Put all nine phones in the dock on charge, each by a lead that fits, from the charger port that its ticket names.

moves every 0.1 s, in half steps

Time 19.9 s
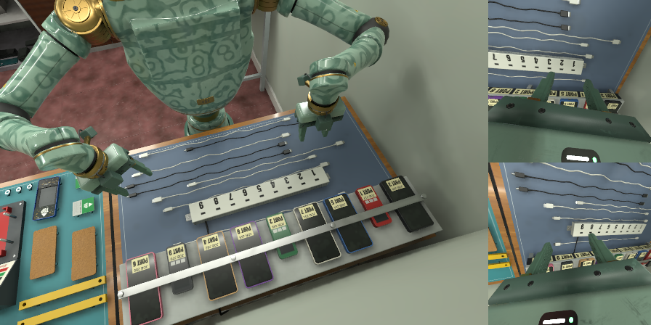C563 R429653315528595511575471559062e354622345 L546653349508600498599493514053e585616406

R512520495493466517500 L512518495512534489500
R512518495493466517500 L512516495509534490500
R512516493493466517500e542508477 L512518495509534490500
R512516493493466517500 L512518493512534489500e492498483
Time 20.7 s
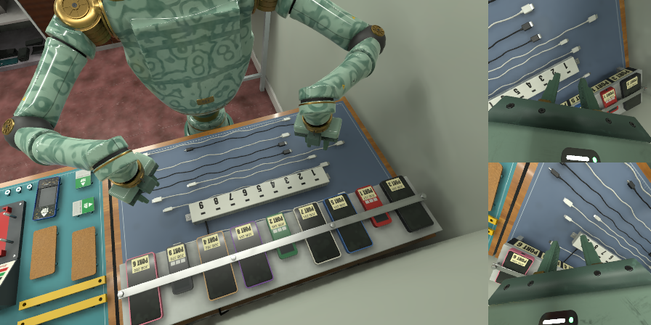C563 R435661312498600507540494592041e371624336 L552661346526596506590478461036e582616400

R512518493493466517500e529492485 L512518495511534491500e495502490
R510518493494466515500e525488486 L512516495511534491500e494504492
R510516495494468515500e525486486 L512516495510534488500e496502493
R511518497493468517500e526490489 L512516495510534488500e495506495
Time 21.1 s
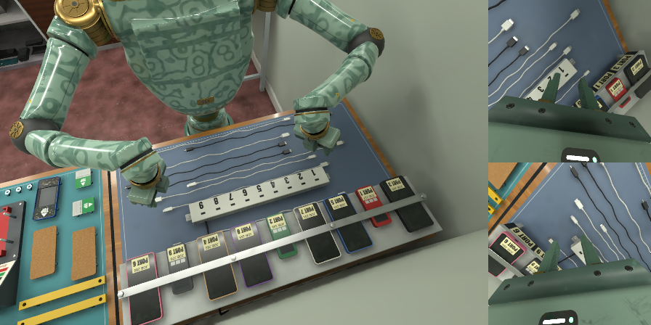C563 R437665310485599500515502599041e377622332 L554665344535593506574476437036e581617398

R512518495493466517500e526490489 L512516495511534491500e495504495
R512518495494466515500e527496491 L512518495511534491500e497504497
R512516493494466515500e527500493 L512518495510534488500
R512516493493466517500e527496493 L512516495510534488500
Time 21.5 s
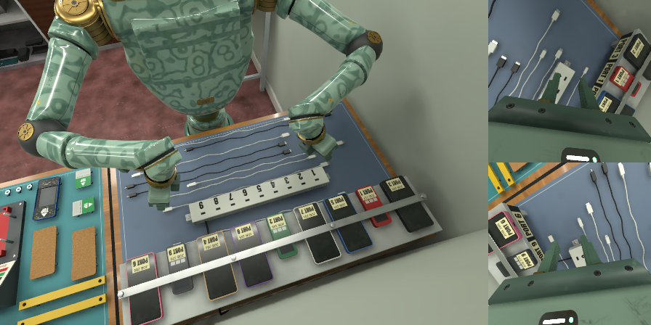C563 R440669309474596490488507599041e384621330 L557669343544590504553477419036e580618397

R512516493493466517500e526500495 L512516495511534491500
R512516493493466517500e524502496 L512518493512534489500
R512518495493466517500e524502496 L510518493510534488500
R512518493494468515500e523508498 L510516495509534490500
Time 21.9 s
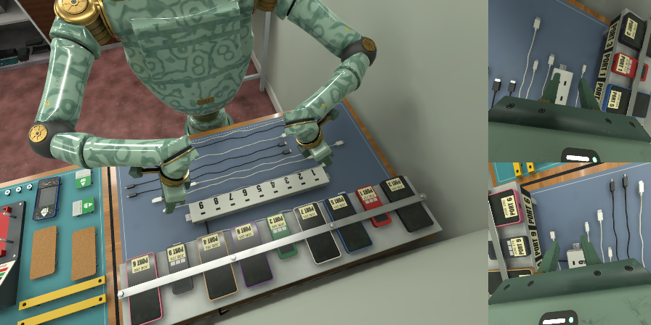C563 R443673307466591477462509592041e389621329 L560674341552585498528481406036e578624398

R514516494494468515500e523510500 L510516495511534491500
R514516494494466515500e521504500 L510516493510534488500
R514516494493466517500e518508501 L510516493510534488500
R512516493493466517500e517518505 L510518495512534489500
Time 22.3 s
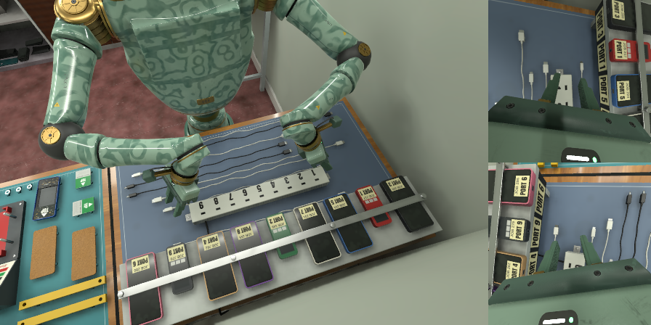C563 R446677306463585464439507579041e394623329 L562677340557581491502488401036e577629401

R513518491494466515500 L510518493512534489500
R510520488494468515500 L511518491509532490500
R505524483494472513500 L514524487509528492500
R503530476495478511500 L520530483507524491500e497516512
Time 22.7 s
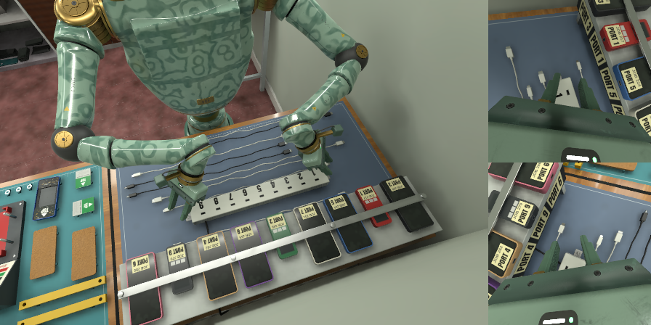C563 R448682303464579451421502562041e396629332 L565682337560578483477496403036e577631403

R499538468496484507500 L523538477506518493500e494518507
R495544461496488505500 L526544474503512497500
R490550454498492501500e499524512 L530550469501506498500
R490552454 L532552470500504500500
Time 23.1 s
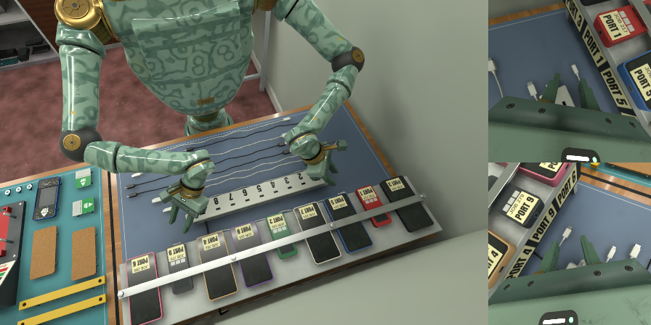C563 R447692294465577446416500554041e397634334 L571692331561576480468500405036e575635403

R492534471 L520532481
L506510493
hold
hold
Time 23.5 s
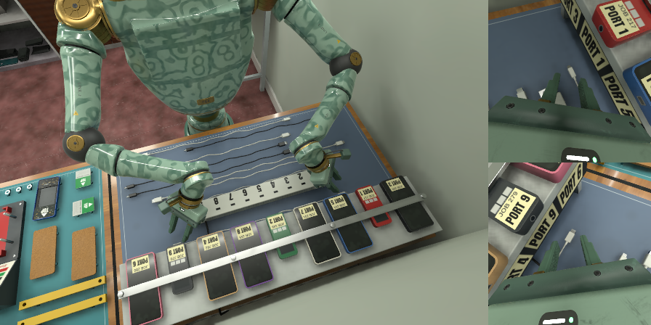C563 R447696291466577446416500554041e397635335 L574696329561576479467500406036e574635402

R500500500
hold
R500502500500502500492 L501502496499496496492
R502506499500506500500 L503508490497488489500
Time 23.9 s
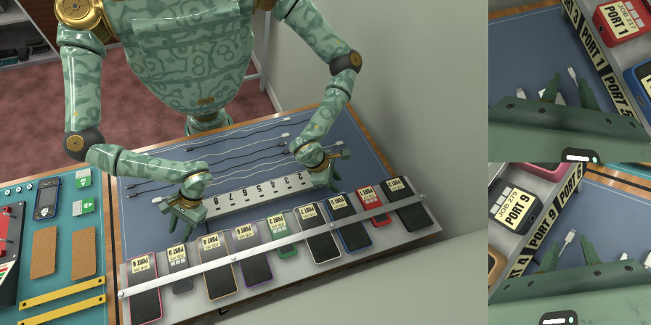C563 R447696290465577446416500554036e397635335 L574696328562576479468500405029e574636401

R504512495500508500500 L506514487495486488500
R498514491500506500500 L510516488496490491500
R495516490500504500500 L515514492
R493518490 L516516494
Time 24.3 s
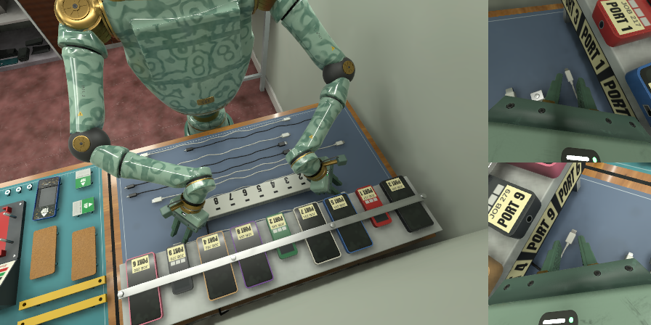C563 R447700288463577448419500558033e400636335 L576700326568571483475500403028e569638397

R489520488 L516516496
R489520487 L518518497
R489518487 L518518497
R491518489 L515518498
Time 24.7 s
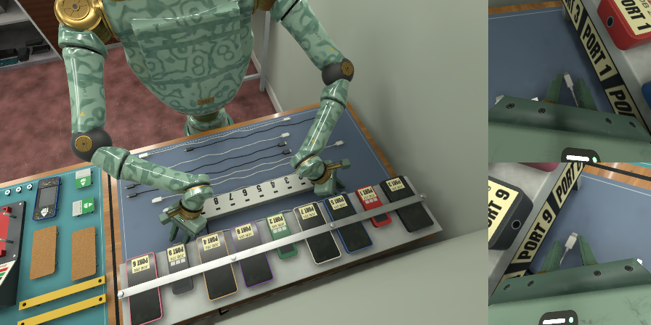C563 R444704285463577448419500558033e400637336 L580704325568571483475500403028e568639397

R494518492 L511516499
R497516497 L506514500
R498510499 L502510501
L500508500
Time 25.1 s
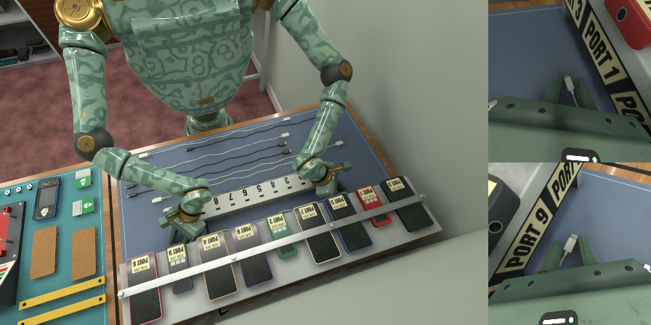C563 R443708284463577448419500558033e401638337 L582706324569571482475500403027e568639397

L500508500500500500500
hold
hold
R501504498
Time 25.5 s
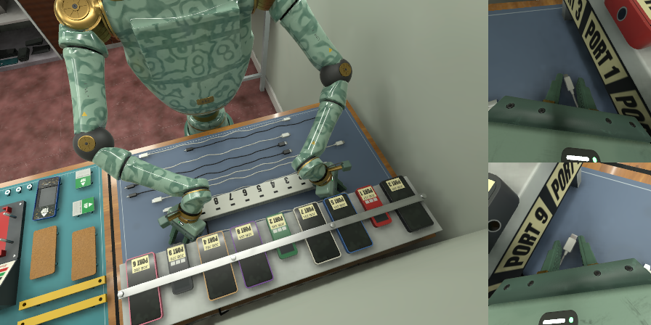C563 R443708284463577448419500558033e401638337 L582706324569570482475499403027e568639397

R501508498
hold
hold
R500504500 L500504500
R500502500500500500486 L500502500502500501487
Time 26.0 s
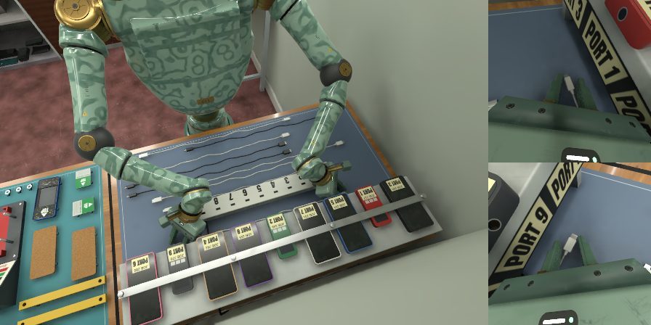C563 R443708284463576447419500558033e401638337 L582706324569570482475499403027e568639397

R500500500 L500500500
hold
R498500499502500501497
hold
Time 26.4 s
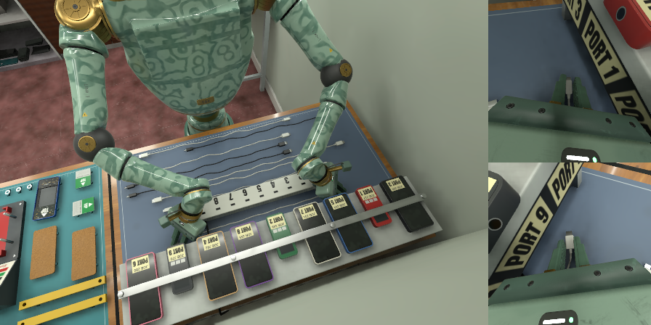C563 R444708284463577448419500558017e401638337 L582706324569570482475500403015e568639397

R498500499500500500500
hold
hold
hold
R500500500500500500503 L500500500500500500506
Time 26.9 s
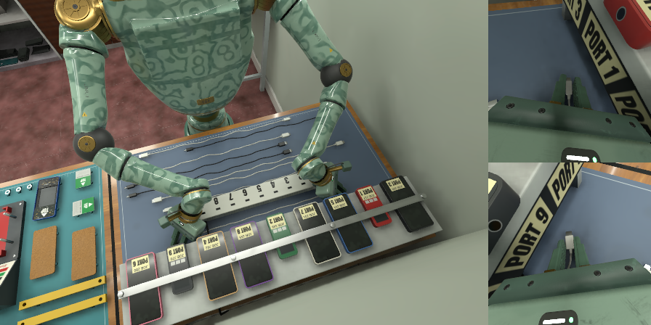C563 R443708284463577448419500558017e401638337 L582706324569570482475500403015e568639397

hold
R500500500500500500497 L500500500
hold
R500500500500500500491 L496500501
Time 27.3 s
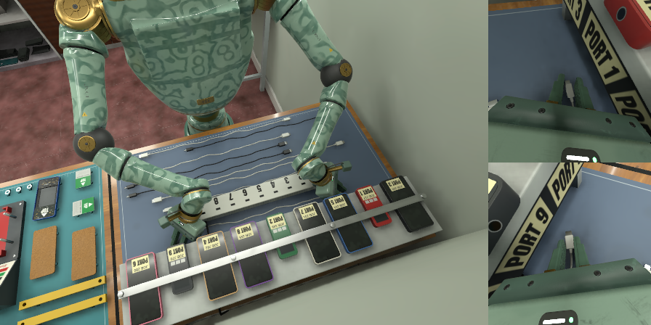C563 R443708284463577448419500558017e401638337 L582706324569570482475500403021e568639397

L486500504
R500500500500500500503 L482500505
L484500506
L489500503
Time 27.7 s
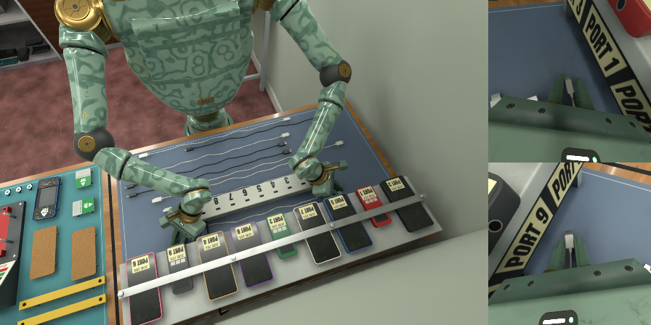C563 R443708284463577448419500558018e401638337 L579706325569570482475500403021e567640397

hold
L496500501
hold
R499500502500500500482 L496500501500500500479
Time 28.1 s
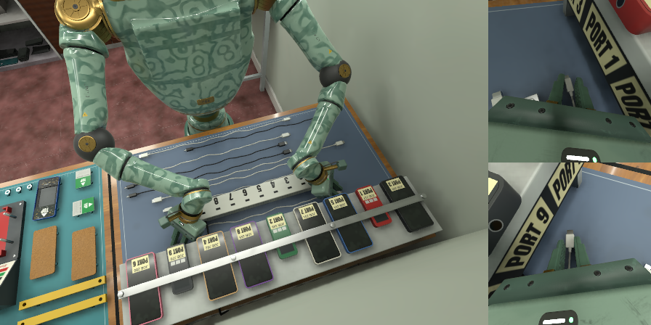C563 R444708284463577448419500558018e401638337 L578706325569570482475500403021e567640397

hold
hold
hold
R499494502 L498494501
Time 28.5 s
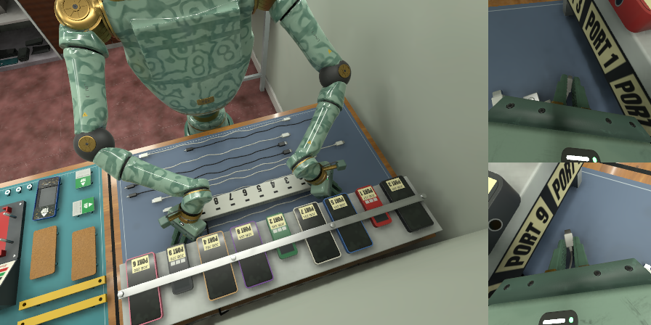C563 R444708284462577448419500558015e401638337 L578706325569570482475500403011e567640397

R503484505 L493484504
R509472513 L486472504
R513464520 L476468505
R516462523 L469466508
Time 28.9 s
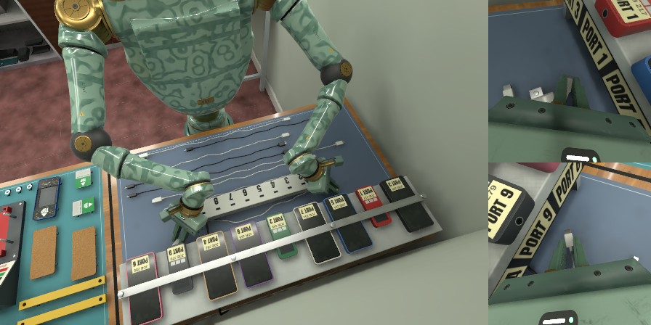C563 R446701288463577448419500558015e400637336 L574701326569570482475500403011e568640398

R518462524 L468466510
R515472519 L475474507
R507486510 L489486503
hold
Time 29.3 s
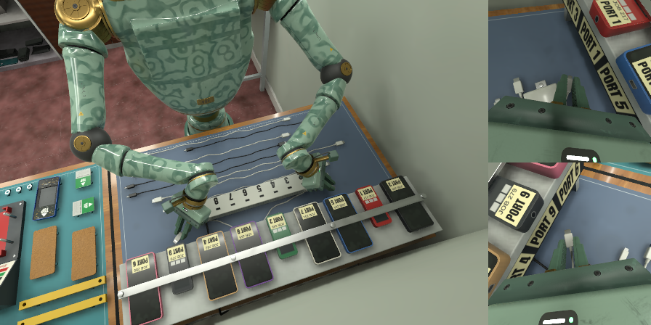C563 R448697291463577448419500558015e400637336 L569696327569570482475500403011e568640398

hold
hold
L511512499
L524524495
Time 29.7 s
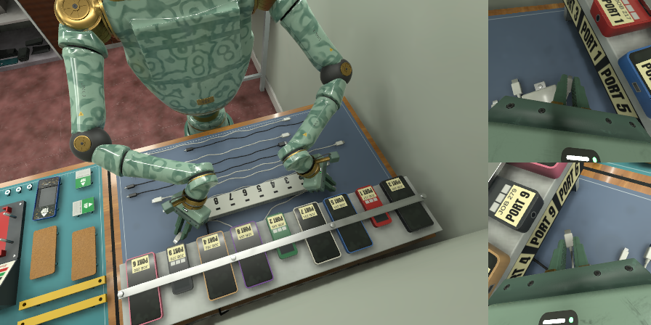C563 R448697291463577448419500558015e400637336 L571698327569570483475500403011e568640398

L529528494
L529528494
L524526496
L518522497
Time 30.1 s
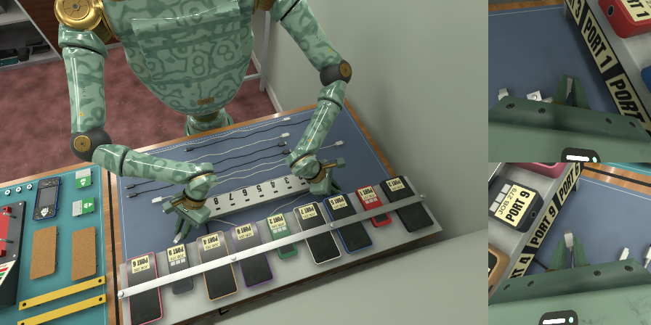C563 R448697291462577448419500558015e400637336 L577704326569570483475500403011e568640397

L509516498
L504508499500500500510
L500504500
hold
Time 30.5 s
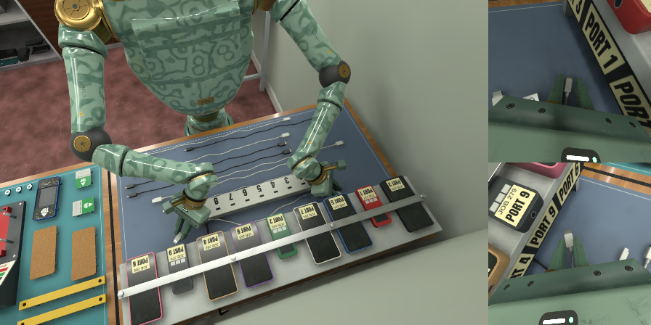C563 R448697291462577448419500558015e400637336 L578706325569570483475500403020e567641397

L499500502
hold
L493500504
L486500504
L484504504
L484508504
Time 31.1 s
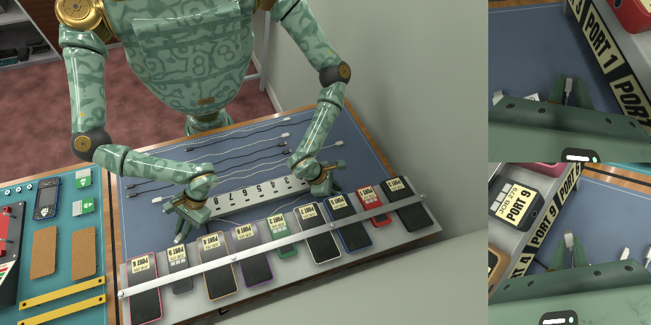C563 R448697291462577448419500558015e400637336 L578706325569570483475500403020e567641397

L484510506
hold
hold
L484504506
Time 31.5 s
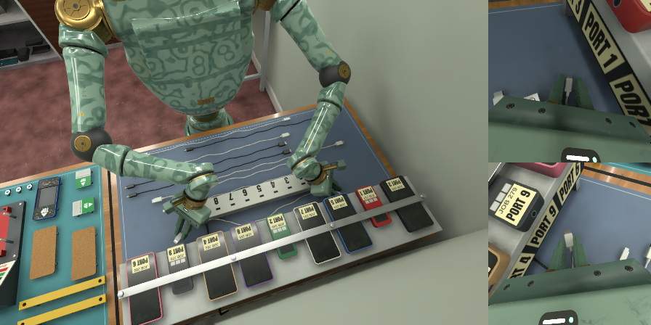C563 R448697291462577448419500558015e400637336 L578706325569570483475501403020e567641397

L484502504498498501479e499498496
L484500504
hold
hold
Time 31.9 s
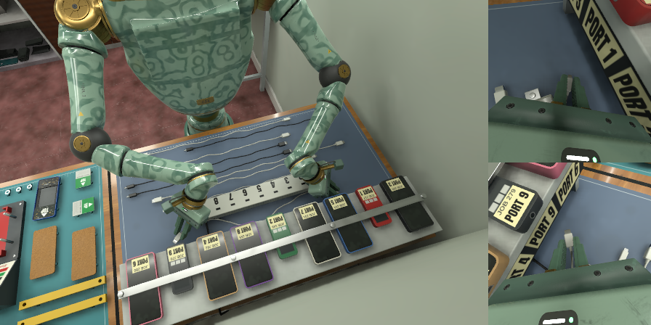C563 R448697291462577448419500558015e400637336 L576706325569570482475500403011e567640397

L497498503
L493488504
L486476506
L477468506
